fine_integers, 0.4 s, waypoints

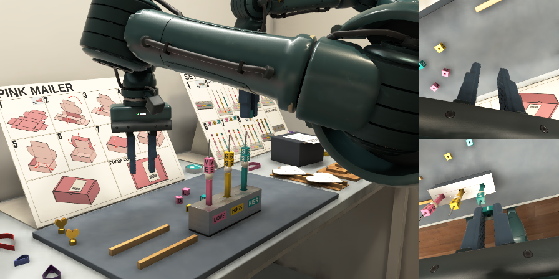R 427 -63 222, 0 -1 -100, -2 -100 1, 13. L 552 113 122, 0 -1 -100, 59 81 0, 25. Base. Camera -101 686 370, 63 -75 -22, -76 -65 1
42703,-6289,22224,31314,-267,-25,1296,55193,11298,12185,9762,29790,-100,2495,0,0,0

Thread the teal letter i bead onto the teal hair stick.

42062,-4606,21724,31336,64,-14,855,55155,11204,12141,9754,29778,4,2495,-19,-8,0
